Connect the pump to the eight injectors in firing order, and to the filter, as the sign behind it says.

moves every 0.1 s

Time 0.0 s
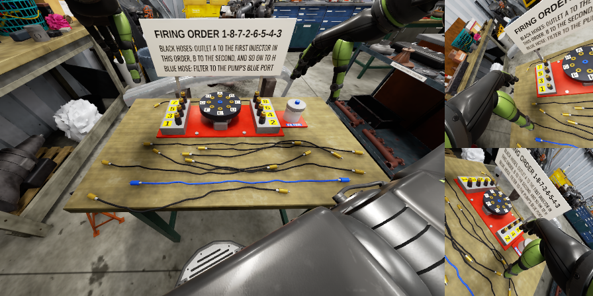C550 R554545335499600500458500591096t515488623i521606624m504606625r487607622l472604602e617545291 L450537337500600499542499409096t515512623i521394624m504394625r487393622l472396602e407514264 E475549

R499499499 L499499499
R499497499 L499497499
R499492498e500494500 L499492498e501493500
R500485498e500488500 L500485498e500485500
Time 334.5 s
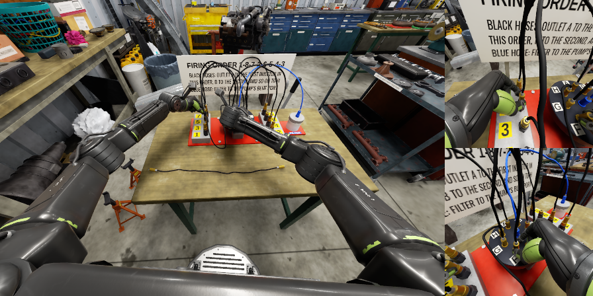C550 R511617392470579553583495555001t514535624i516557625m506546562r490543556l478542551e563584303 L477618406561578515522502402001t516464624i516442626m506455562r490457556l478458551e419580305 E503549

hold
hold
hold
hold
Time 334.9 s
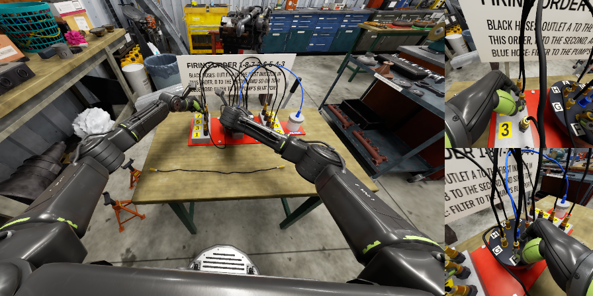C550 R511617392470579553583495555001t514535624i516557625m506546562r490543556l478542551e563584303 L477618406561578515522502402001t516464624i516442626m506455562r490457556l478458551e419580305 E503549

hold
hold
Lt502472487
hold
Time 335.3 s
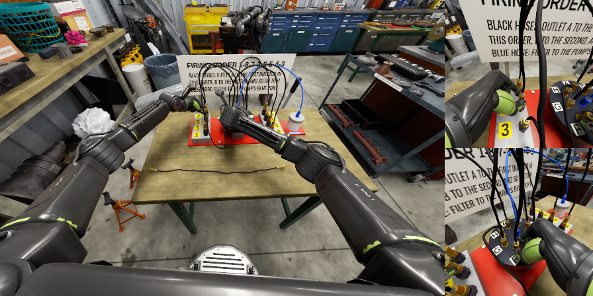C550 R511617392470579553583495555001t514535624i516557625m506546562r490543556l478542551e563584303 L477618406561578515522502402001t516464624i516442626m506455562r490457556l478458551e419580305 E503549

hold
hold
R502505499 L501504498
R502507499t506536482i507467482 L501506498t503467484i508536480
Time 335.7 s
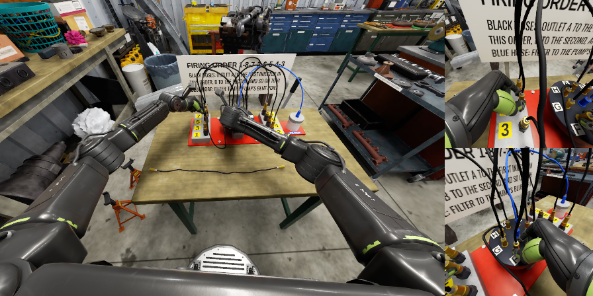C550 R511618392470579553583495555001t514535624i516557625m506546562r490543556l478542551e563584303 L477618406561578515522502402000t516464624i516442626m506455562r490457556l478458551e419580305 E503549

R503509498t506537481i507466481 L501509498t503466483i508538478
R503511499 L501510498
R503512499i507465480 L501512498
R503513499 L501513498
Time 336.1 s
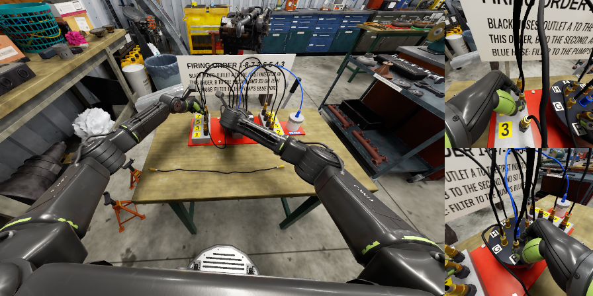C550 R511619393470579554583494555001t515536624i516558626m506546562r490543556l478542551e563585303 L476619407561577516522503402000t516464624i516442626m506455562r490457556l478458551e420581306 E503549

L501511498
hold
hold
R502510499
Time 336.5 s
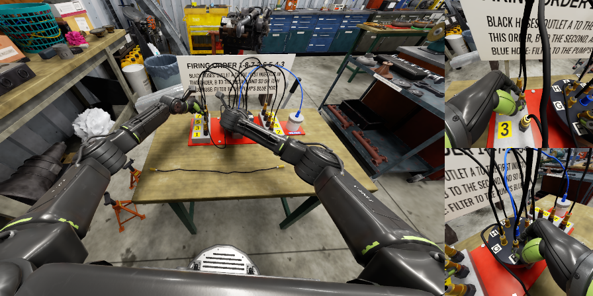C550 R511620393470579554583494555001t517536624i516558626m506546562r490543556l478542551e563585303 L477620407562577516522503402000t516464624i516442626m506455562r490457556l478458551e420582306 E503549

hold
hold
hold
Rt501535482
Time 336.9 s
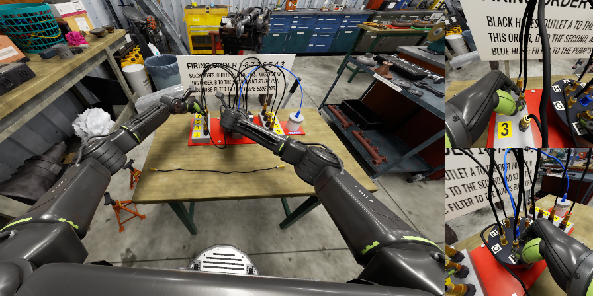C550 R511620393470579554583494555001t518536624i516558626m506546562r490543556l478542551e563585303 L477620407561577516522503402000t516464624i516442626m506455562r490457556l478458551e420582306 E503549

hold
hold
hold
hold
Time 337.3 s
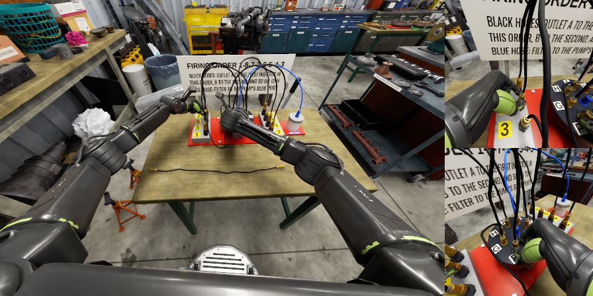C550 R511620393470579554583494555001t517536624i516558626m506546562r490543556l478542551e563585303 L477620407561577516522503402000t516464624i516442626m506455562r490457556l478458551e420582306 E503549

R502509499t500533484i506465481 Lt502467484i507536479
R502504499t500517494i503482493 L501504498t500483494i503519493
R501499499t500499500i500501500 L501499498t500501500i500499500
R501498499t500498500i499502500 L501499498t500502500i499498500
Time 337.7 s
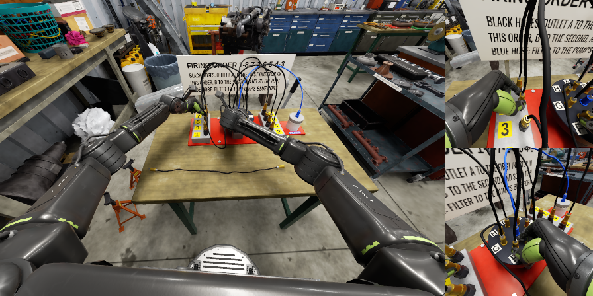C550 R511619392470579553583495555002t517535624i517559626m506546562r490543556l478542551e563585303 L477619406561578515522502402002t515465624i517441626m506455562r490457556l478458551e420581305 E503549

Rt500496500i499504500 L501499498t500504500i499496500
Rt500494500i499506499m500499503r500498502l500499502 L501498498t500507500i499492499m500501503r500502502l500501502
R501497498t498493500i499506499m500500504r500497504l500499503 L501496498t500507500m500501504r500501504l500501503
R501494498i499503499m500499505r500498507l501498506 L501493498t500504500i500496499m500501508r500502507l501502506
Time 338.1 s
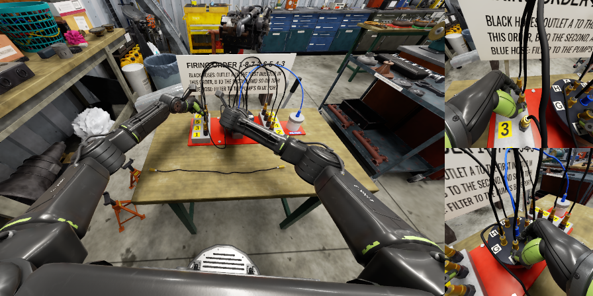C550 R511619392470580553584495555010t517529624i516565625m506545565r490541558l478541552e563585302 L477619405561578515522501402011t515472624i515434626m506456564r490458557l478459552e419581304 E503549

R501490498t498497500i499501500m500499508l501499503 L501490498t499500500m500500505l500500504
R501487498t499500500r500500503 L501487498t500499500i500501500m500500503r500501503l500500502
R501486498t499499500i499501500m500501504r500500502l500500502 L500486497t500501500i500499500m500500502r500500502l500500502
R504490494i500501500m500500502r500500502 L494489496i499499500m500500502r500500502
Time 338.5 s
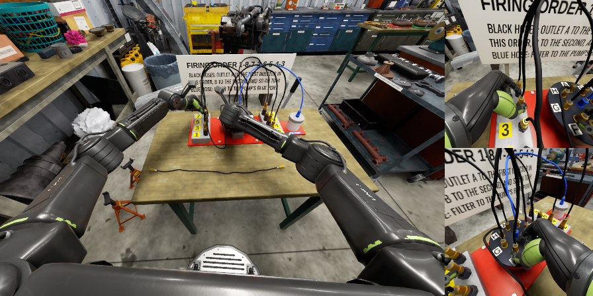C550 R511615392470580553584495555013t515527624i515566625m507544572r490541563l478540556e564583302 L477615405561578515522502402012t515472624i516433625m507456569r490459563l478460556e418579305 E503549

R508495489m500500502r500500502 L487493494m500500502
R511498484499499499500r500500502l500500502e516501497 L482496490m500500502r500500502l500500502
R515499482498498498500e521500496 L479497486500500501500m500500502
R518500481496494495500 L478498482500501505500m500500502
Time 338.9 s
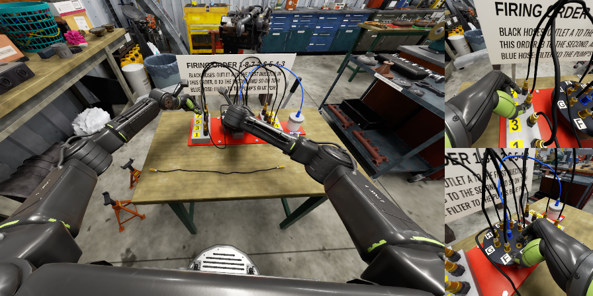C550 R515613387471580552583494556014t515526624i515567625m507544574r490541565l478540558e571584301 L470613403561578515522502402014t515474624i515432625m507457572r490459565l478460558e411579301 E503549

R521502480494490492500l501500501 L478499478499503509500m500500502r500501501l501501501e477492490
R523503480493489490500 L479499476498504513500
R524504481493488489500l501499501 L480500474498505515500
R523506481493487488500 L481503473499505515500
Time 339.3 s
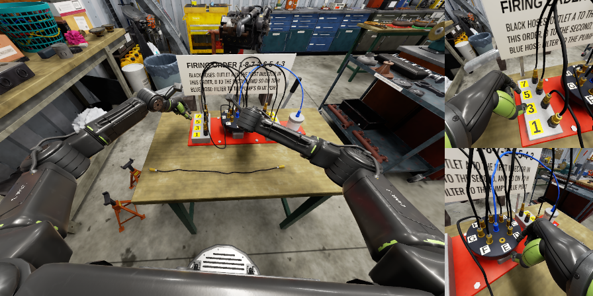C550 R525615378476589539571489569014t515526624i515567625m507544574r490541566l479539559e583582298 L459614392546588510516503401014t515474624i515432625m507457574r490460566l479461560e400576296 E503549

R523506481493487488500 L481504472499505515500
R522506481494488488500 L482505471498505516500
R521506482494488488500e522491491 L483504472499505516500
R521507482494488488500e520490492 L484505471499505516500
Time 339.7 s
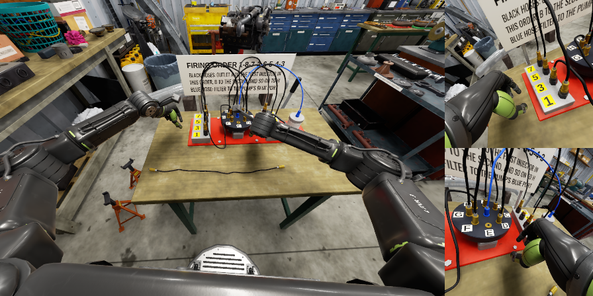C550 R535619370487595527555484582014t515526624i515567625m507544574r490541566l479539560e594580294 L450616380525597506508505400014t515474624i515432625m507457574r490460566l479461560e392573291 E503549

R521507482495489487500e519492491 L484506471499505516500
R520508481495489487500 L485507471500504515500
R519507482495489486500 L485507471500504516500
R518506482496490486500 L486508471500504516500
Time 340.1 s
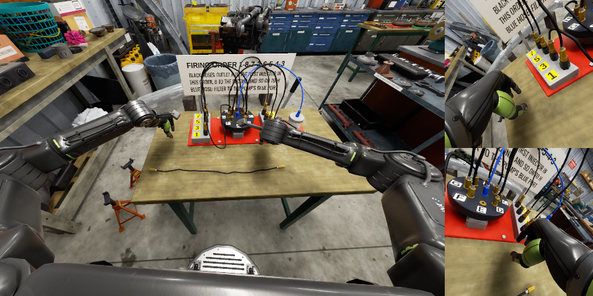C550 R543622363500598519538482591014t515526624i515567625m507544574r490541566l479539560e601576290 L443619369505600505501505400014t515474624i515432625m507457574r490460566l479461560e386571285 E503549

R518507482496490486500 L487507472500503516500
R517508482496491485500 L487509472500503516500
R516507483496491484500 L487509472500503516500
R515507483497491484500 L488509473501503516500e496499494
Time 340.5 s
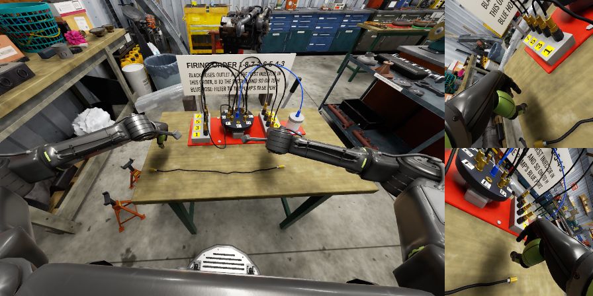C550 R552625355522596515518481596014t515526624i515567625m507544574r490541566l479539560e606575287 L435624356479597506494505400014t515474624i515432625m507457574r490460566l479461560e382571280 E503549

R515507483497492484500 L488509475501502516500e497499496
R513507483496493484500 L489510476501502516500e499500498
R512508484496493484500 L490511476501502517500e500503499
R511508486497493483500 L490510478501502517500e502506500
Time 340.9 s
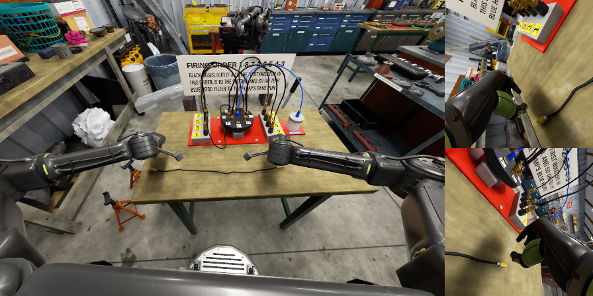C550 R559629348543589514502483599014t515526624i515567625m507544574r490541566l479539560e608574286 L429628346456589510489505401014t515474624i515432625m507457574r490460566l479461560e381571279 E503549

R510508486496494483500 L492510480501501516500
R508508487496495484500e496498505 L493510482501501515500
R507508489497496486500 L494509485501501513500
R505506492497496488500 L496508489500501511500
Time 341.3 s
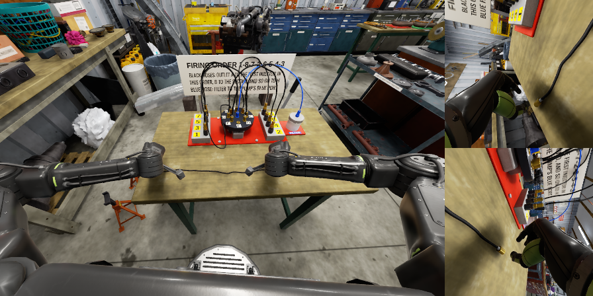C550 R563632343562577514491489599014t515526624i515567625m507544574r490541566l479539560e606574287 L425632338438577512486504401014t515474624i515432625m507457574r490460566l479461560e382575279 E503549

R503505494497497490500 L498507492500501510500
R502505495498498491500 L499506494500500509500
R501504496499498493500 L499504496501500507500
R501503497499498494500 L499503497501500505500
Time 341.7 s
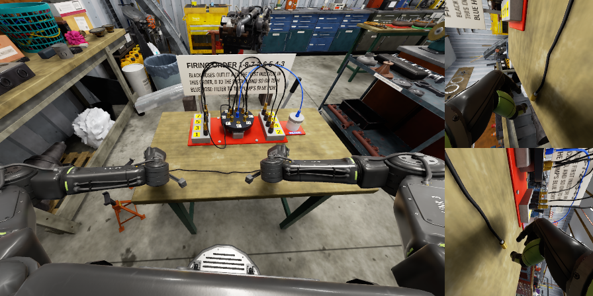C550 R564634341571569515486493599014t515526624i515567625m507544574r490541566l479539560e604575289 L423634336429569513485502401014t515474624i515432625m507457574r490460566l479461560e385578281 E503549

R501503498498499495500 L500503497500500504500
R500502498499499496500 L501503498500500504500
R500502499499499497500 L501502499500500503500
hold
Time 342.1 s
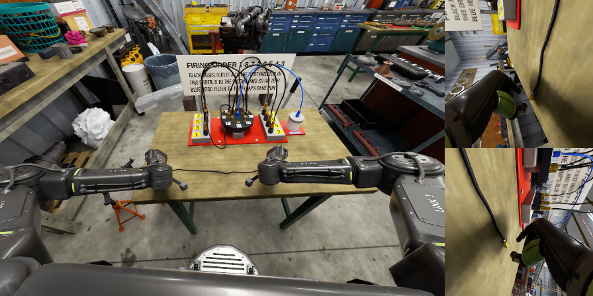C550 R565635340575564515483497599014t515526624i515567625m507544574r490541566l479539560e602575290 L423636335424564513484502401014t515474624i515432625m507457574r490460566l479461560e387580282 E503549

hold
hold
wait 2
L499498500
hold
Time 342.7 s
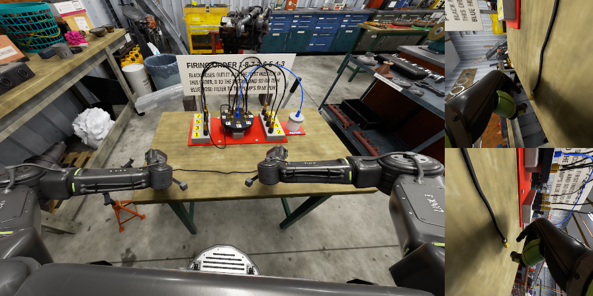C550 R565635340576564515483497599014t515526624i515567625m507544574r490541566l479539560e602575290 L423636335424564513484502401014t515474624i515432625m507457574r490460566l479461560e386579282 E503549

hold
hold
R500505499 L501505498
R500510499 L501511498
R500512498500499500500 L500512499
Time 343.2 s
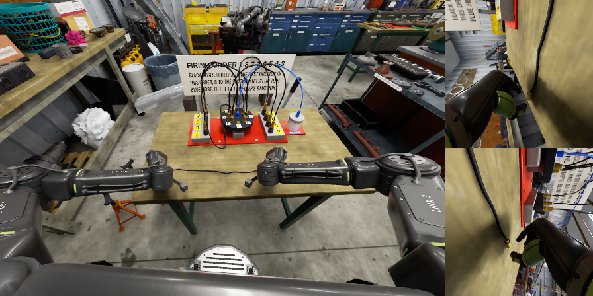C550 R565638341576564515484497599014t515526624i515567625m507544574r490541566l479539560e601577290 L423638335424564513484502401014t515474624i515432625m507457574r490460566l479461560e387581282 E503549

R500510499 L500510499
R500508499e497501502 L500508499
R500506499 L501506499
R500504499 L500504499
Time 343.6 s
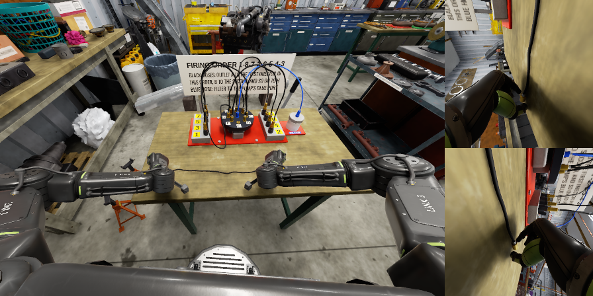C550 R565642340575564515483497598014t515526624i515567625m507544574r490541566l479539560e600578290 L423642335424564513484502401014t515474624i515432625m507457574r490460566l479461560e388582282 E503549

R500503499 L500503499
hold
hold
Rt502504500i500496500 Lt502496500i500505500
hold
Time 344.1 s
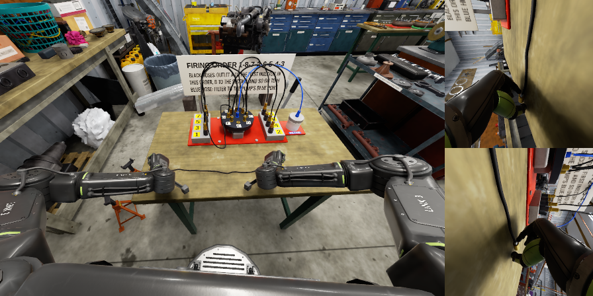C550 R564642341575564515483497598014t513526624i515567625m507544574r490541566l479539560e600578290 L423643336424564513484502401014t513473624i515433625m507457574r490460566l479461560e388583282 E503549

Ri500495500
Rt501504500i500495500 Lt502496500i501506500
Rt502504500i501495500 Lt502496500i501506500
Ri501494500 Li501507500
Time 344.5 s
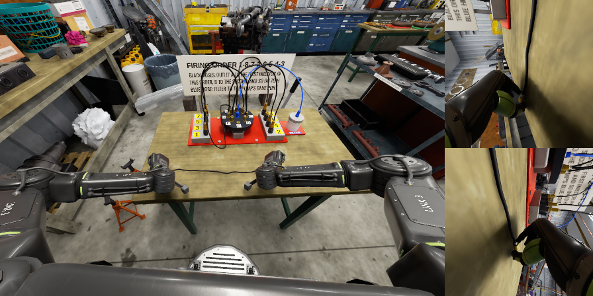C550 R564642341575564515483497598008t514530624i515563626m507544574r490541566l479539560e600578290 L423643336424564513484502401008t513470624i515436626m507457574r490460566l479461560e388583282 E503549

Rt501504500i501493499 Lt501496500i501508499
Rt501504500i501493499 Lt501496500i501509499
Rt501504500i501493499 Lt501496500i501509499
Rt501502500i501496499 Lt501500500i501506499
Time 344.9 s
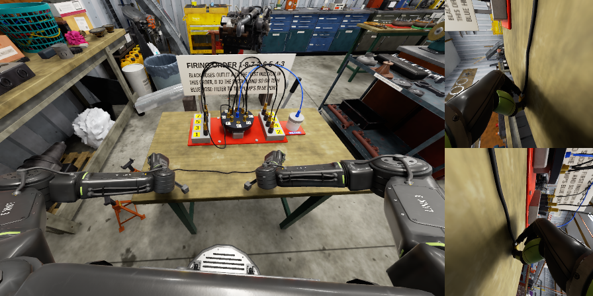C550 R564642341575564516483497598004t514532624i516559626m507544574r490541566l479539560e600578290 L423643336424564514484502401004t514467624i515440627m507457574r490460566l479461560e388583282 E503549

Rt502507498i502491497m500500498r500500499l500501498 Lt502495499i502509497r500500499l500500499
Rt502512496i502487495m500500497r500500497l500500497 Lt502490497i502513495m500500497r500500497l500500497
Ri502486495l501500497 Lt502487496i503516494l501500497
R501501498t502513496i503486495m500500497r500500497l501500497 Li502514495m500500497r500500497
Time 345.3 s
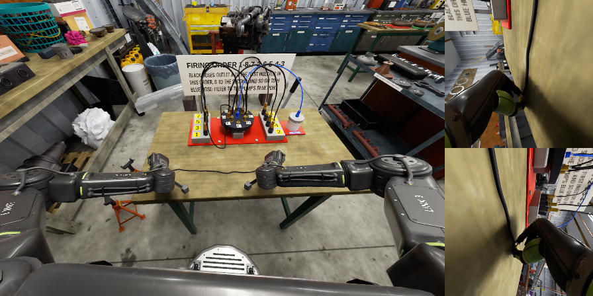C550 R564642341575564516483497598002t514534624i516558626m507544572r490540563l479539557e600578290 L423643336424564514484503401002t514466624i516442626m507457572r491460564l479461557e388583282 E503549

Rm500500497r500500497 Lt502486496i503515495m500500497r500500497l501499497
Rm500500497l500500498 Lm500500497
Ri502486495m500500497r500500497l500500498 Lt502487496m500500497r500500497
Rt502515495i502483493m500500497l500500498 Lt502484495i503519493m500500497r499500497l500500498
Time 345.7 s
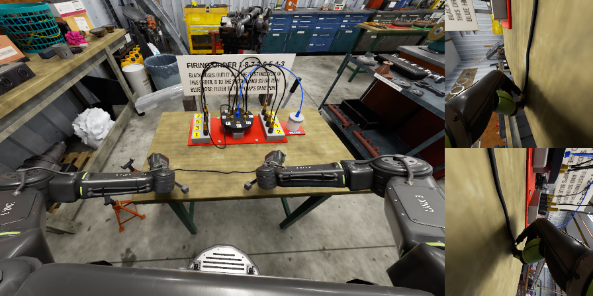C550 R565642341576564516483496598002t515534624i517558626m507544568r490540561l479539555e600578290 L423643336424564514484503401001t514465624i516442626m507456569r491460561l480460555e388583282 E503549

R500500498t503524490i504474488m500500497r500501497l500501498 L500500498t504476490i505528487m500500497l500500498
R501498498t504528488i506471486m500500497l500501498 L500498498t504472487i506531484m500500497r500499498
R501491499i506471486m500500497 L500492498t504471487i506532484m500500497r500499498l500499498
R501484499500500501500t503521492i504478490r499501498l500501499 L500485499t504474489i506528487
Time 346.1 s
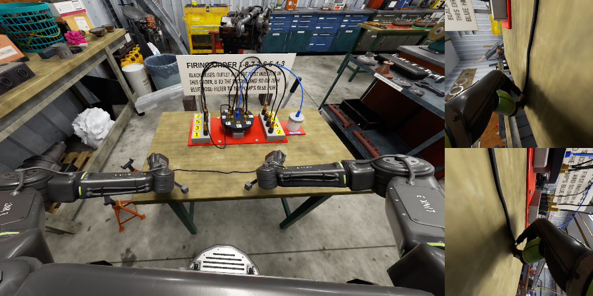C550 R565641340575564515483497598001t515534624i516557625m507544564r490541558l479540552e601578290 L423642335424564513484502401001t514465624i516443626m507456565r490460558l479460553e387582282 E503549

R501482499500501503500t502513496i503486495m500501498l500501499 L500483500501499497500t503482494i504520492m500499498
R501483500499502506500i502486495 L500484500502497492500t502486496i502516495r500499499l500499499
R501483500497503508500r500501499l500501499 L499484501503494489500i501516494e493488497
R502481500496505510500 L499483502503491488500t504487496e494489498
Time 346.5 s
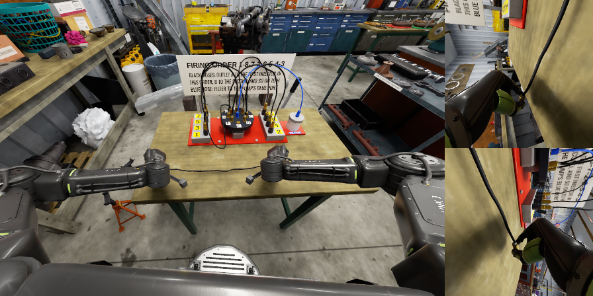C550 R565634341570570512485498599003t515534624i516557626m507545563r490542556l478541551e604574289 L423635336431571512489506401002t512466624i517443627m507455563r490459557l478459551e385578280 E503549

R501481501496508511500 L500483503502489487500t506486496r499498499
R500481502496510511500 L500483503502488487500
R501482502495511511500 L500484504501487487500
R501482502494512511500 L501485504500487487500t502484495i502514495
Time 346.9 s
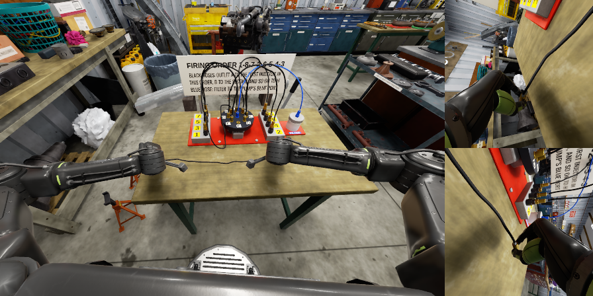C550 R565627341559581498499504600003t515534624i516557626m507545563r490542556l478542551e607570288 L423629337445583502509508401003t516467625i516443626m507455563r490457556l478458551e383576280 E503549

R500483502493512511500 L501486504500487487500
R500483502493512512500 L501486505499488488500
R501482502493511512500 L501486506499489488500
R501482502492510513500 L502486506500490487500
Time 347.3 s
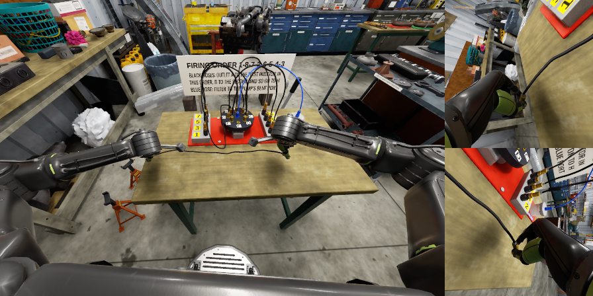C550 R564620341542589479515516598003t515534624i516557626m507545563r490542556l478542551e607568288 L424624340462592492528504404003t516467625i516443626m507455563r490457556l478458551e383574280 E503549

R501482502492509514500e503492499 L502486506502491486500
R501481502494507515500e506492496 L502485507503492486500
R501479503496504517500e510492492 L502485509505493486500
R501478503497501518500 L504485510507494485500
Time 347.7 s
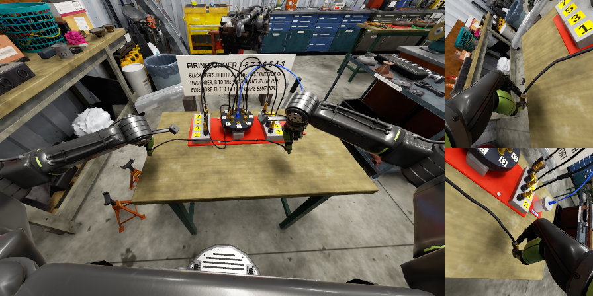C550 R564613342518593467520530593003t515534624i516557626m507545563r490542556l478542551e610564286 L426619343483598493541501409002t515467625i516443626m507455563r490457556l478458551e381572278 E503549

R500479503498501518500 L506486510508494485500
R499481503499501518500 L506487511508492486500
R498482504500501517500 L507489513508490486500
R498482505501502516500 L509490514508489487500t501484495
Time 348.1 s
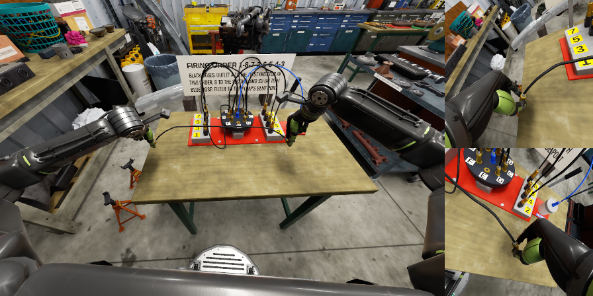C550 R562605344495594465513535593003t515534624i516557626m507545563r490542556l478542551e614563282 L429614348502600503550501413002t515467625i516443626m507455563r490457556l478458551e380572277 E503549

R498484505501502515500 L511491514507488488500
R498486505501503515500 L511491514506487490500e509503512
R497488505501503513500 L511492514505486491500
R497490505502503511500 L511494513504487493500
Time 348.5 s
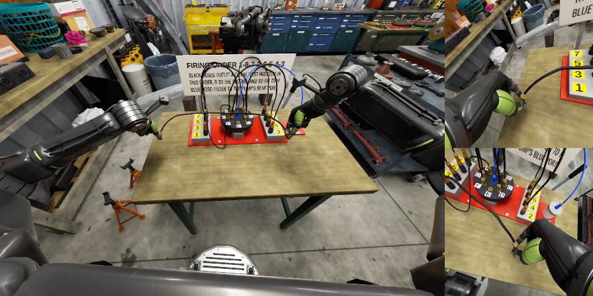C550 R560598347471590467508537593003t515534624i516557626m507545563r490542556l478542551e616564279 L434610356519597515567499426002t515466625i516443626m507455563r490457556l478458551e383573281 E503549

R497492504502502509500 L509495510503489495500
R498493504501502507500 L507496507503492496500
L504497504502495498500
hold
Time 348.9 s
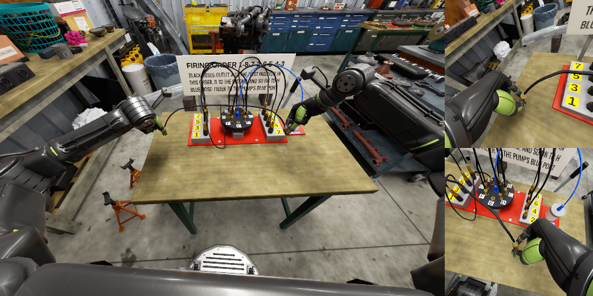C550 R559596349462587469507536593003t515534624i516557626m507545563r490542556l478542551e616565278 L438609360522595522576497435002t515466625i516443626m507455563r490457556l478458551e387575285 E503549

hold
hold
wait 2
R499499499 L499500498
hold
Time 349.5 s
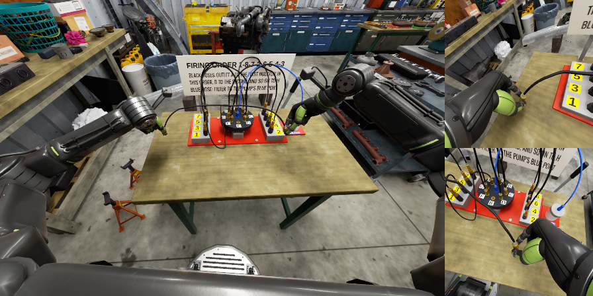C550 R558596349462587469507536593003t515534624i516557626m507545563r490542556l478542551e616565278 L438609360522595522576497435002t515466625i516443626m507455563r490457556l478458551e387575285 E503549

hold
R500499499
Rt500514496r500501500
hold
B500495503
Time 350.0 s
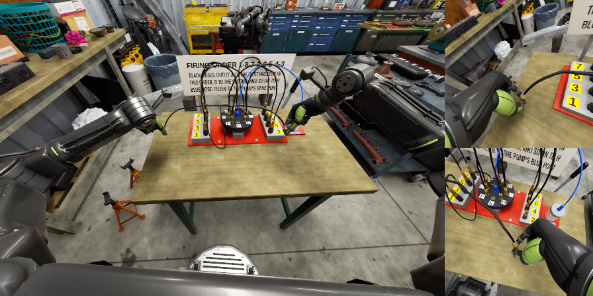C550 R558596349462587469507536593003t514534624i516557626m507545563r490543556l478542551e616565278 L438609360522595522576497435002t515466625i516443626m507455563r490457556l478458551e387576285 E503549

B500486507
B501476513
B501468518
B501459522
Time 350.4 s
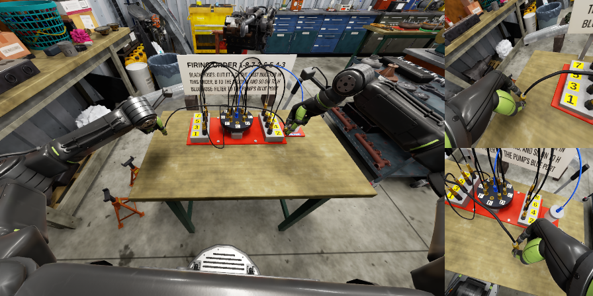C550 R559596349462587469507536593003t514534624i516557626m507545563r490543556l478542551e618565278 L438609360522595522576497435002t515466625i516443626m507455563r490457556l478458551e389576285 E503549

B501452525
Lt501484494 B502447529
B502443531
B503440533
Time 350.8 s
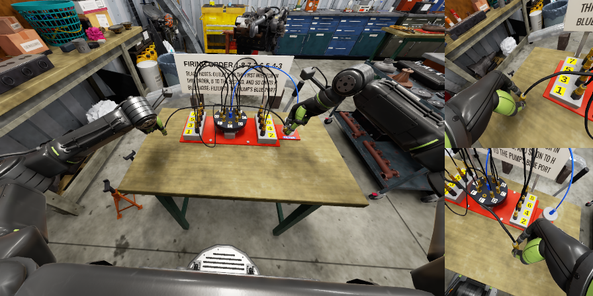C550 R559596349462587469507536593003t514534624i516557626m507545563r490543556l478542551e619565280 L438609360522595522576497435002t514466624i516443626m507455563r490457556l478458551e390576284 E503549

B503438534
B503438534
B502440532
B502443530
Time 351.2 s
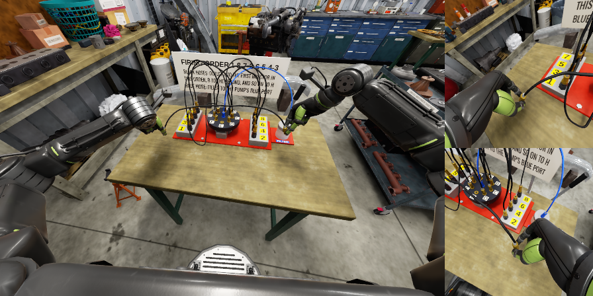C550 R558596349462587469507536593003t514534624i516557626m507545563r490543556l478542551e616565279 L437609360522595522576497435002t513466624i516443626m507455563r490457556l478458551e387576285 E503549

B502448528
B502455525
B501462521
B501470517
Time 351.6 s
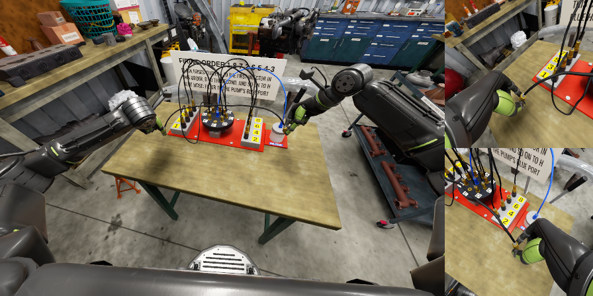C550 R558596349461587469507536593003t514534624i516557626m507545563r490543556l478542551e616565279 L437609360522595522576498435002t513466624i516443626m507455563r490457556l478458551e387575284 E503549

B501479512
B500488506
hold
Rt502514495i502486495
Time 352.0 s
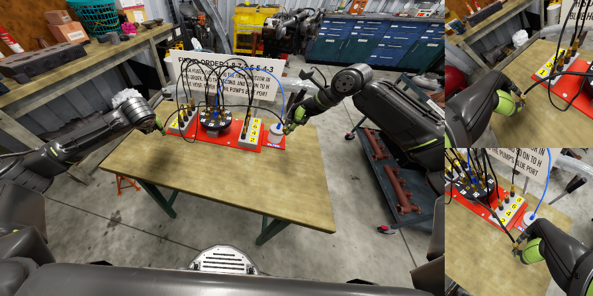C550 R558596349462587469507536593003t514534624i516557626m507545563r490543556l478542551e615565279 L437609360522595522576497435002t513466624i516443626m507455563r490457556l478458551e386575284 E503549

hold
hold
hold
hold
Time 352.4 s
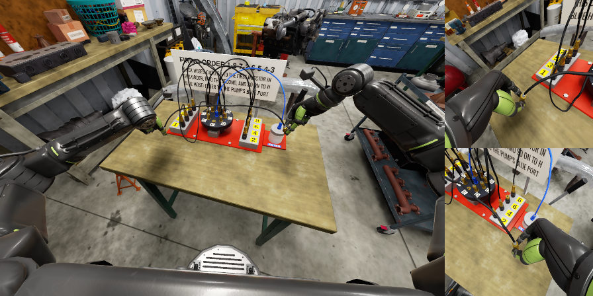C550 R558596349462587469507536593002t514534624i516558626m507545563r490543556l478542551e617565278 L438609360522595522576497435002t513466624i516443626m507455563r490457556l478458551e387575285 E503549

Lt504485495
hold
hold
R498497501501501502500 L502498502501497499500
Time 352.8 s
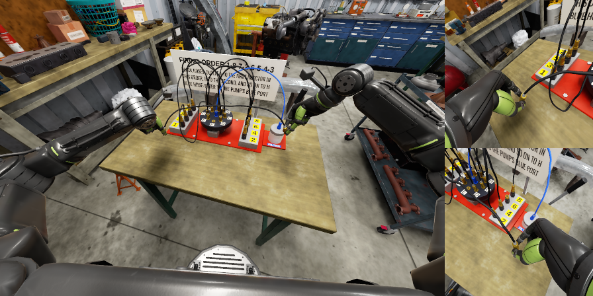C550 R558596349462587469507536593002t514534624i516558626m507545563r490543556l478542551e616565278 L438609360522595522576497435002t514466624i516443626m507455563r490457556l478458551e387575285 E503549

R498495504501502505500 L506497506502493497500
R498494506502502508500 L511497511503489496500
R497494509504503510500 L514497515504487496500
R498495512506504511500 L517497517505486496500
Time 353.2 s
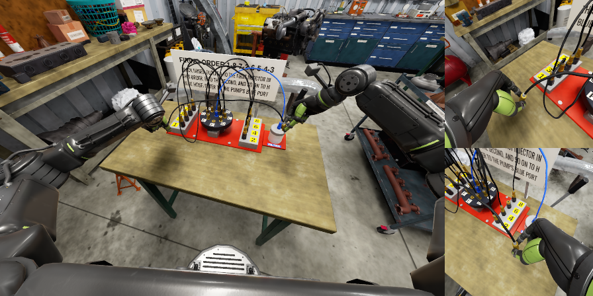C550 R557594353452583473507534594002t514534624i516558626m507545563r490543556l478542551e617566278 L442608365523593529585496447002t514466624i516443626m507455563r490457556l478458551e393578290 E503549

R498497515507504512500 L519497519507484497500
R494499519508505513500 L525497520508484498500
R489502524507505513500 L531498520508485498500
R481506527505503510500 L539498518506489498500e544502523
